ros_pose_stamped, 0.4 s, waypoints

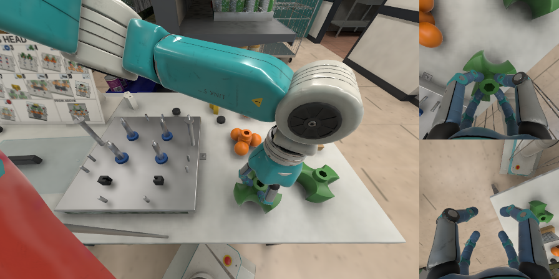R 381 -339 1015, -1 0 -100, 62 79 0, 54, tips 0 -34 123, 33 0 123, 0 34 123, -34 0 123. L 308 4 908, 0 -1 -100, 38 -93 0, 26, tips 0 20 121, 21 0 122, 0 -20 122, -22 0 122. Base. Head 30 50. Camera 143 39 1212, 56 32 -77, 50 -87 0
right_pose: {position: {x: 0.3813, y: -0.3395, z: 1.0145}, orientation: {x: -0.327, y: -0.945, z: -0.001, w: 0.004}}
right_gripper: {position: 0.0544}
right_thumb: {thumb_x: 0.0000, thumb_y: -0.0341, thumb_z: 0.1229}
right_index: {index_x: 0.0334, index_y: 0.0000, index_z: 0.1231}
right_middle: {middle_x: 0.0000, middle_y: 0.0337, middle_z: 0.1233}
right_ring: {ring_x: -0.0338, ring_y: 0.0000, ring_z: 0.1232}
left_pose: {position: {x: 0.3082, y: 0.0036, z: 0.9083}, orientation: {x: 0.981, y: 0.192, z: -0.003, w: 0.003}}
left_gripper: {position: 0.0263}
left_thumb: {thumb_x: 0.0000, thumb_y: 0.0199, thumb_z: 0.1213}
left_index: {index_x: 0.0209, index_y: 0.0000, index_z: 0.1222}
left_middle: {middle_x: 0.0000, middle_y: -0.0198, middle_z: 0.1218}
left_ring: {ring_x: -0.0215, ring_y: 0.0000, ring_z: 0.1221}
base: {forward: 0.0000, left: 0.0000, turn_left: 0.000}
head: {pan: 0.525, tilt: 0.872}

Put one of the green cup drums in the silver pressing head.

right_pose: {position: {x: 0.3812, y: -0.3395, z: 1.0145}, orientation: {x: -0.327, y: -0.945, z: -0.001, w: 0.004}}
right_gripper: {position: 0.0541}
right_index: {index_x: 0.0337, index_y: 0.0000, index_z: 0.1231}
right_middle: {middle_x: 0.0000, middle_y: 0.0338, middle_z: 0.1226}
right_ring: {ring_x: -0.0333, ring_y: 0.0000, ring_z: 0.1231}
left_pose: {position: {x: 0.3159, y: 0.0137, z: 0.9405}, orientation: {x: 0.980, y: 0.200, z: -0.004, w: 0.002}}
left_gripper: {position: 0.0113}
left_thumb: {thumb_x: 0.0000, thumb_y: 0.0072, thumb_z: 0.1145}
left_index: {index_x: -0.0018, index_y: 0.0000, index_z: 0.1095}
left_middle: {middle_x: 0.0000, middle_y: 0.0010, middle_z: 0.1100}
left_ring: {ring_x: 0.0003, ring_y: 0.0000, ring_z: 0.1102}
head: {pan: 0.522, tilt: 0.872}
